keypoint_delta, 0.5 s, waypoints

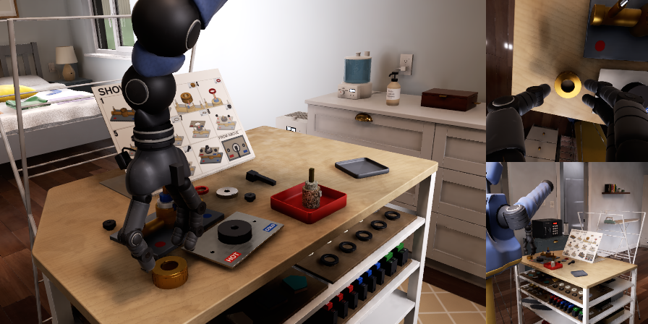R -140 358 604, 0 100 0, 58 0 82, 59, tips 0 -41 177, 15 40 178, -15 40 178. Camera 420, -1 33 94, 100 4 0

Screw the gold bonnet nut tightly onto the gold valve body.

R498531500498500499503499506t500500500i500500500m500500500
